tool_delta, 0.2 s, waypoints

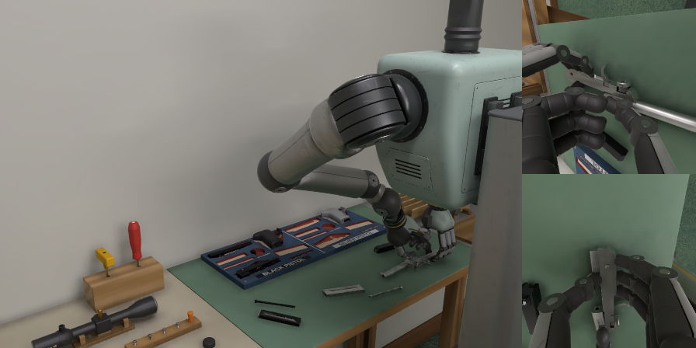R 515 718 1401, 1 100 0, 61 -1 -79, 15, tips 0 -18 144, 23 14 146, 0 15 146, -23 14 146. L 438 699 1361, 47 82 34, -66 58 -47, 0, tips 0 1 145, 23 -11 108, 0 -11 108, -23 -11 109. Base. Camera 739, 0 32 95, 100 0 0

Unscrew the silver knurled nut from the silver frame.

R500500500500500500485t500522489i500490496m500487495r500486494 L495505510500500500500t500500500i500500500m500500500r500500500 B500500500
